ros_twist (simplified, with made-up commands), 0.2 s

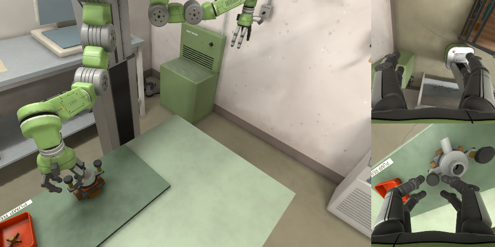R 293 -596 123, -1 0 -100, 62 78 -1, 32, tips 19 -24 147, 18 24 147, -18 23 147, -18 -24 147. L 418 473 287, 0 0 -100, 0 -100 0, 126, tips 18 74 147, 18 -74 147, -18 -74 147, -18 74 147. Base. Camera 775 -781 745, -35 67 -65, 85 52 8

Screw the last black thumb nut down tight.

right_twist: {linear: {x: 0.000, y: 0.000, z: 0.000}, angular: {x: 0.00, y: 0.00, z: 0.00}}
right_gripper: {position: 0.032}
right_thumb: {thumb_x: 0.000, thumb_y: 0.000, thumb_z: 0.000}
right_index: {index_x: 0.000, index_y: 0.000, index_z: 0.000}
right_middle: {middle_x: 0.000, middle_y: 0.000, middle_z: 0.000}
right_ring: {ring_x: 0.000, ring_y: 0.000, ring_z: 0.000}
left_twist: {linear: {x: 0.000, y: 0.000, z: 0.000}, angular: {x: 0.00, y: 0.00, z: 0.00}}
left_gripper: {position: 0.126}
left_thumb: {thumb_x: 0.000, thumb_y: 0.000, thumb_z: 0.000}
left_index: {index_x: 0.000, index_y: 0.000, index_z: 0.000}
left_middle: {middle_x: 0.000, middle_y: 0.000, middle_z: 0.000}
left_ring: {ring_x: 0.000, ring_y: 0.000, ring_z: 0.000}
cmd_vel: {linear: {x: 0.000, y: 0.000}, angular: {z: 0.00}}
